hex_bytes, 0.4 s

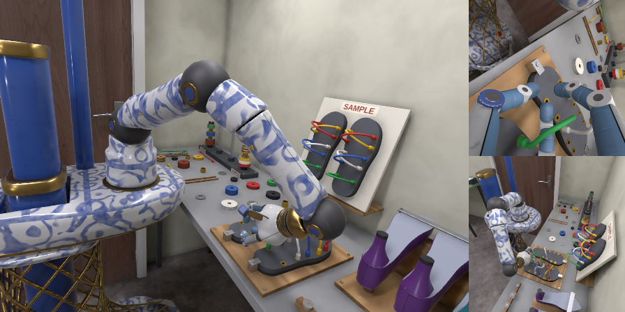R 73 371 589, -44 56 70, 59 -41 69, 22, tips 0 -19 147, 16 9 146, -17 9 147. Base. Camera 451, 3 29 96, 100 -9 0

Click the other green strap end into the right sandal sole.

7A27F1746800800800B7680078B80386483A803789845806800800800
